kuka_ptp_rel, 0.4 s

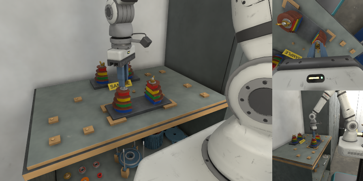R joints -12 16 127 1 38 -27, 451 85 134, -1 0 -100, -62 78 1, 16. Torso joints 507. Base. Camera -33 296 372, 78 -42 -46, -48 -88 -1

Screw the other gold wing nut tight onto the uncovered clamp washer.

PTP_REL {A1 0.01, A2 0.90, A3 0.33, A4 0.03, A5 -1.23, A6 -0.04}
GRIP(8.0)
